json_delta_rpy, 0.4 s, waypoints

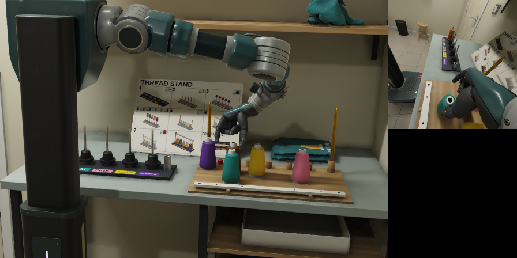R 366 -394 146, -31 15 -94, 40 92 1, 49, tips 15 3 125, 15 90 126, 6 44 74, -10 41 66, -21 39 60. Base. Camera -1196 -501 602, 96 14 -26, 15 -99 2

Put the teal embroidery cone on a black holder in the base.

{"arm": {"position": {"x": -0.9, "y": -7.9, "z": -5.4}, "rotation": {"roll": 0.1, "pitch": 0.1, "yaw": 0.5}, "thumb": {"thumb_x": -0.4, "thumb_y": 0.3, "thumb_z": 0.0}, "index": {"index_x": 0.8, "index_y": 0.4, "index_z": -0.1}, "middle": {"middle_x": 0.0, "middle_y": 0.0, "middle_z": 0.1}, "little": {"little_x": -0.5, "little_y": -0.1, "little_z": -0.6}}}
